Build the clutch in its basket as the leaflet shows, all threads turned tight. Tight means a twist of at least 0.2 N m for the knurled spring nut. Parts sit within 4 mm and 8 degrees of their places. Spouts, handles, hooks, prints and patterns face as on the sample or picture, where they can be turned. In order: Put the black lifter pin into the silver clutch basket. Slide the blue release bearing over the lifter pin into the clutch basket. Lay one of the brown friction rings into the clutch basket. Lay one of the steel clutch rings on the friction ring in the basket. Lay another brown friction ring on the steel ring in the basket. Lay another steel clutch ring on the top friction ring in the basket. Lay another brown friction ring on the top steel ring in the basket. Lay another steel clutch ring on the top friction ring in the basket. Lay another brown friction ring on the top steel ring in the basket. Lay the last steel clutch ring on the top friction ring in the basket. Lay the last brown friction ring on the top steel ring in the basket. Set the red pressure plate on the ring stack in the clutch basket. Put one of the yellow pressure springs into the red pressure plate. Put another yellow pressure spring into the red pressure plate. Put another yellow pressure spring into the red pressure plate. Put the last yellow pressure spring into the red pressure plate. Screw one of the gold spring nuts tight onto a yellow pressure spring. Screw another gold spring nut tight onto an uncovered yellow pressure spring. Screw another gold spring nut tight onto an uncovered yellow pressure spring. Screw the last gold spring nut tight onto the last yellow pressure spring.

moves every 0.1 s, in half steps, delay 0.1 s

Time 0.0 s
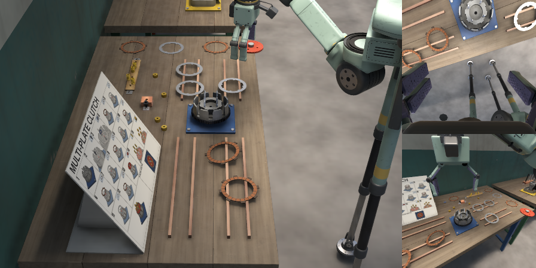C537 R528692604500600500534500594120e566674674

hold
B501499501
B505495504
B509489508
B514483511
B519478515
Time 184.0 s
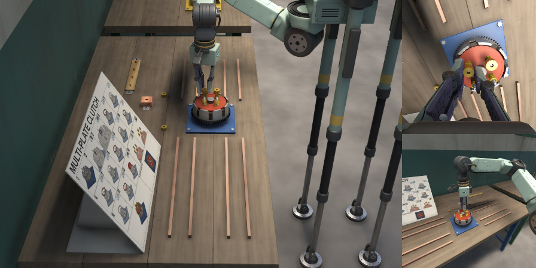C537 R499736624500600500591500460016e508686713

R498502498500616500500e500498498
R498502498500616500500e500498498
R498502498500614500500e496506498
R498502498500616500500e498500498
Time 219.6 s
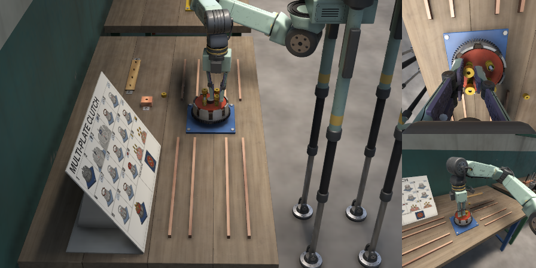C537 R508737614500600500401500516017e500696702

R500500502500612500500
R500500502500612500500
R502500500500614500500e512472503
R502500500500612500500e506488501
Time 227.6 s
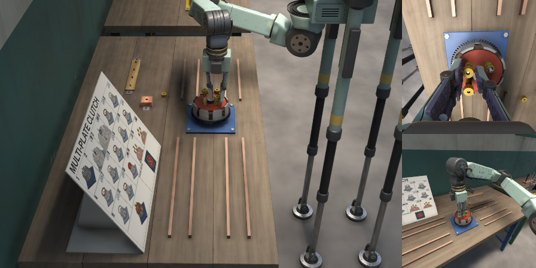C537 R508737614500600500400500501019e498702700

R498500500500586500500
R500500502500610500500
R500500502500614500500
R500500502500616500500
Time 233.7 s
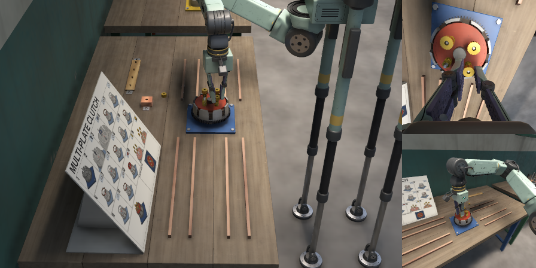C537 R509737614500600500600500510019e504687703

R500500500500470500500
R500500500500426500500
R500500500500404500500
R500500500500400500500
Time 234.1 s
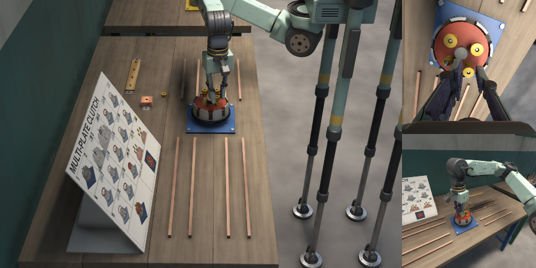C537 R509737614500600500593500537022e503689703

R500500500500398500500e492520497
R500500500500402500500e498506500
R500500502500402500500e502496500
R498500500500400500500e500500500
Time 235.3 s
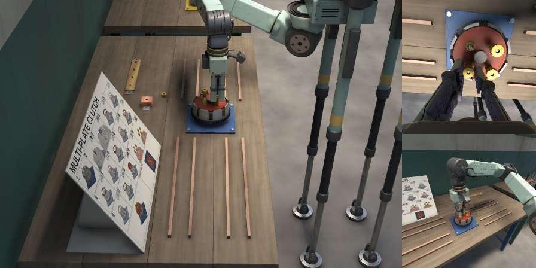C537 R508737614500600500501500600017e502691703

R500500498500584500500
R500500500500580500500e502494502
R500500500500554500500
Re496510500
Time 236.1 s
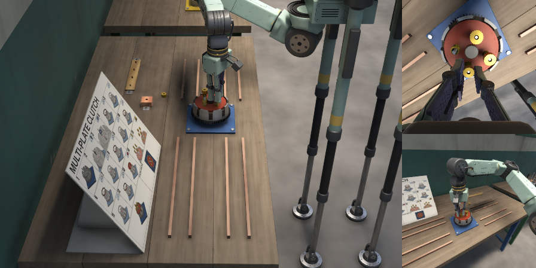C537 R509737614500600500559500581017e504688703

R500500498500624502500e496506500
R500500498500626500500e498502500
R500500500498626500500e500502500
R500500500500618502500e504492500
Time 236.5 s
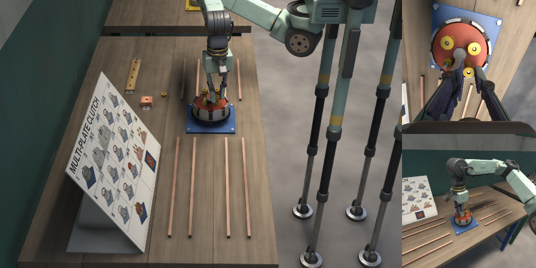C537 R509737614501600500600499509017e504686703

R498500498500580500500
R500500500500532500510
R500500500500508500505
hold
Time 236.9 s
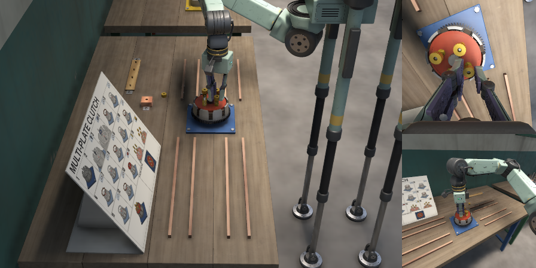C537 R509737614500600500593500464022e505685704

hold
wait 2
R500488500
R496472504
R480460518500496500500
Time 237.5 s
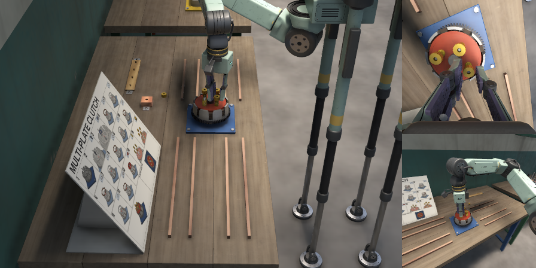C537 R508736614500600500593500464022e505685703

R459458537498490500500
R433476561500484500500
R413496577500480500500
R407514584500478500500
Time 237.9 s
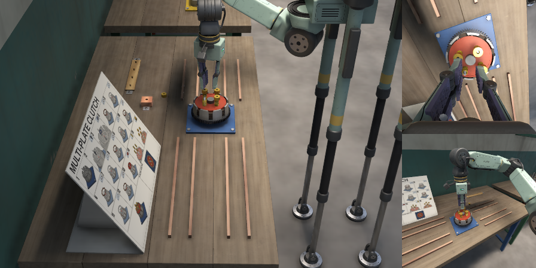C537 R500729621500600500595500470022e507685710

R404524586500478500505
R407536584502478502500
R409544579502480502500e520516544
R413556577502480502500e519514538
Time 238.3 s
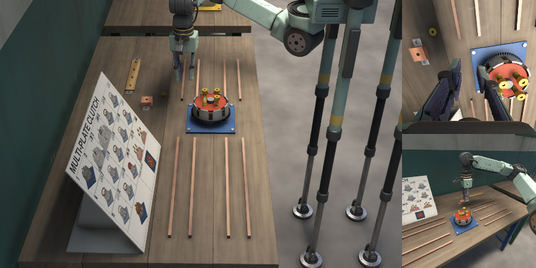C537 R480734639501600499599499485027e509694722

R422564570500482502500e511528531
R446576548500488500500
R467580529502492500500
R487562509
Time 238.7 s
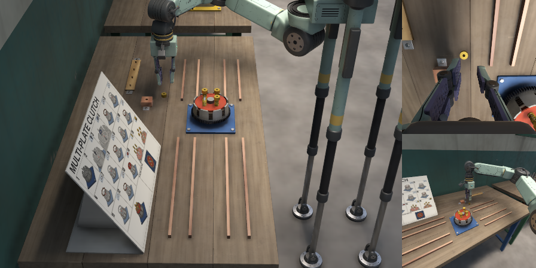C537 R465747653501600499600499497027e512700728

R496540502
R500520500
hold
hold
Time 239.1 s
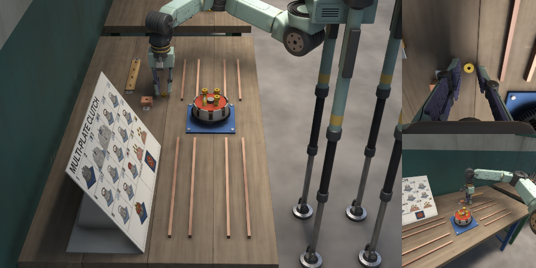C537 R463757654500600500600500499027e511704729

hold
R500506500
R502512500
R502516500
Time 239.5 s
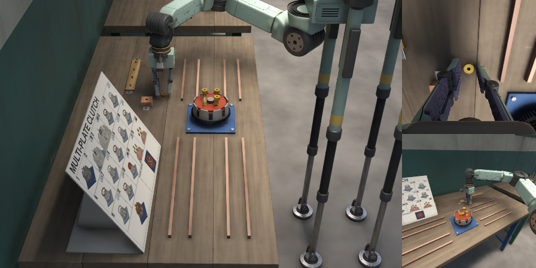C537 R463757654500600500600500499027e511705730

R500516500
R500512500
R500506500
hold
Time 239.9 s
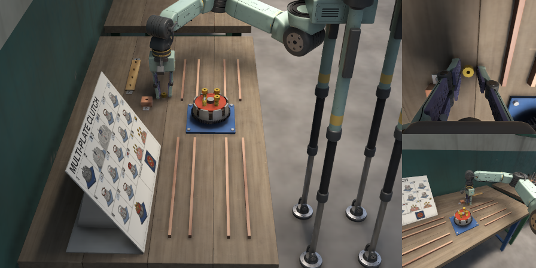C537 R463760654500600500600500499027e511706730

R500500500498500502482
hold
R500500500500500500500
hold
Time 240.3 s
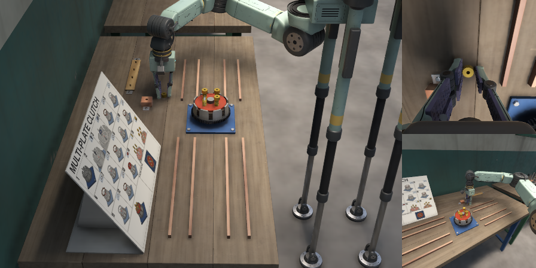C537 R463760654500600499600500499018e512706731

hold
hold
hold
hold
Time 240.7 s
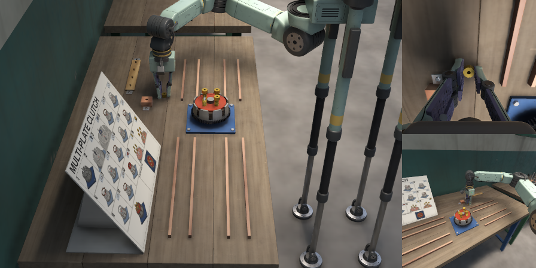C537 R463760654500600500600500499017e511706730

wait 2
R500488500
R500474498500498500500
R506452482500482500500
R513440465500462500500
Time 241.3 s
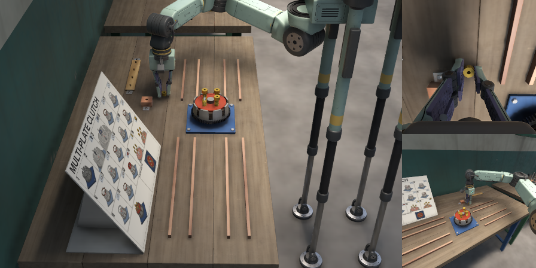C537 R463758654500600500600500500016e511705730

R521436444500438500500
R530442430500420500500
R536450427500412500500e480466450
R540456431500410500500e486462455
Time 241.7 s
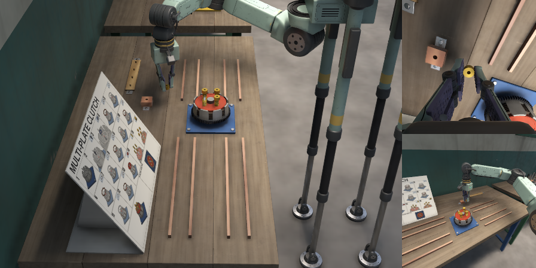C537 R467745643500600500592500540016e508700723

R544462435500410500500
R549466438500412500500
R553470442500412500500
R559472445500410498500e489484461
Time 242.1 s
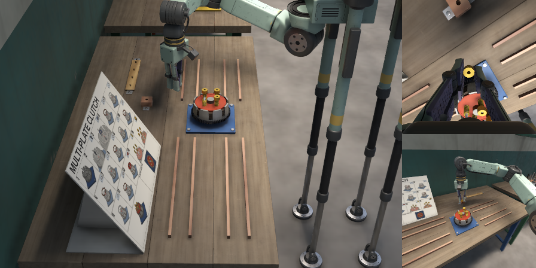C537 R477737630499600500549501587016e505695713

R563476449500410498500e497472466
R566478453500412500500
R562486461500422500500
R553494470500434498500
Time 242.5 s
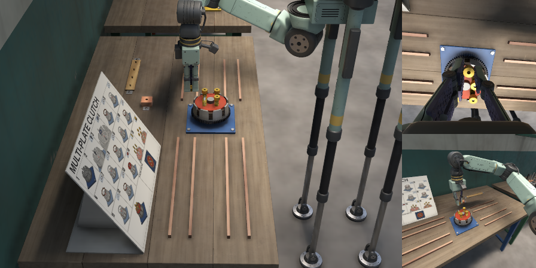C537 R490731619499600500486500599016e503691706

R538504481500454498500
R523508488500474500500
R510506495500488500500
hold
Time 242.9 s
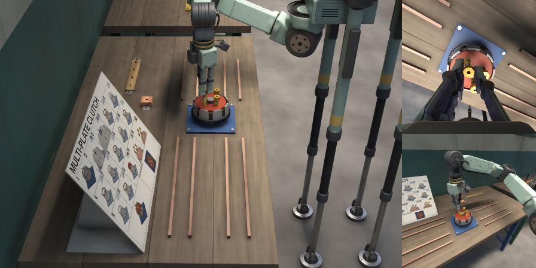C537 R498731614500600500453500588016e501693702

hold
hold
R498504500
R498508500
R500514500
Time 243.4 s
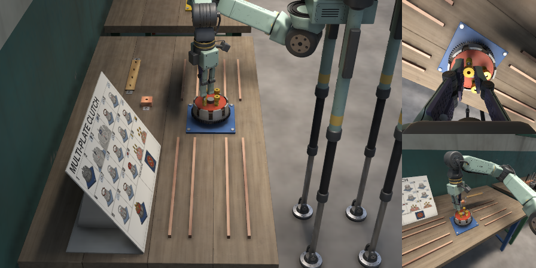C537 R499732614500600500451500587016e501694701

R500516500
R500516500
R500514500
R500510500
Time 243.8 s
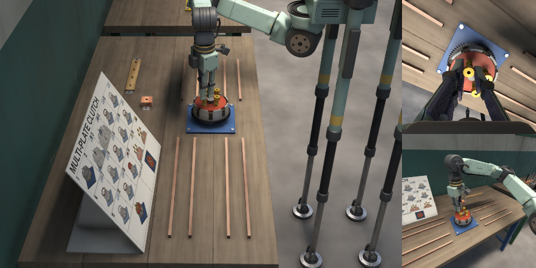C537 R499735614500600500451500587016e500696702

hold
R500500500
R500500500
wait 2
R500500500500548500500
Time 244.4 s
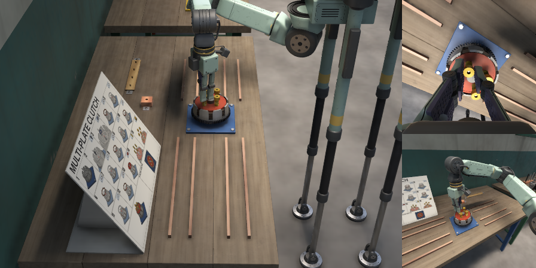C537 R499736614500600500451500587016e500696702

R500500500500596500500
R500500500500618500500
R500500500500620500500
R500500500500620500500e516464505
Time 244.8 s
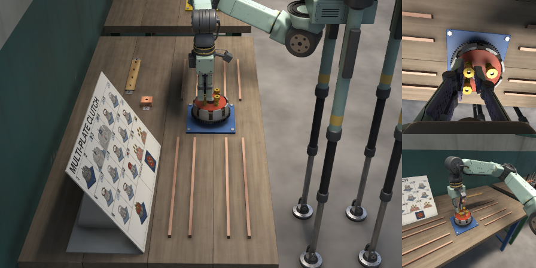C537 R499736614500600500504500600016e502691703

R500500500500620500500e508480503
R500500500500618500500e498502500
R500500500500622500500e500500500
R500500500500620500500e500500498
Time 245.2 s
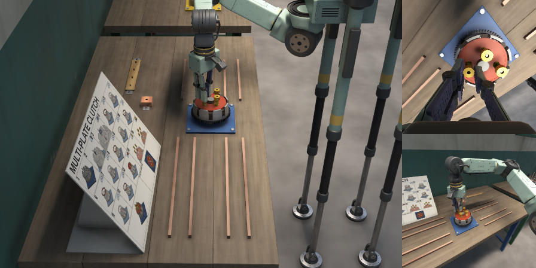C537 R499736614500600500578500562016e504686704

R500500500500620500500e502496498
R500500500500622500500e498504498
R500500500500614500510e502496500
R500500500500574500506
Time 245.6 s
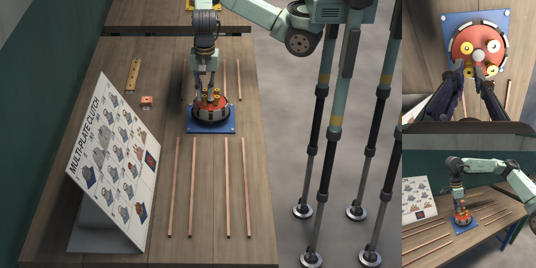C537 R499736614500600500595500470016e504686704

R500500500500526500500
R500500500500460500500
R500500500500408500500
R500500500500384500500
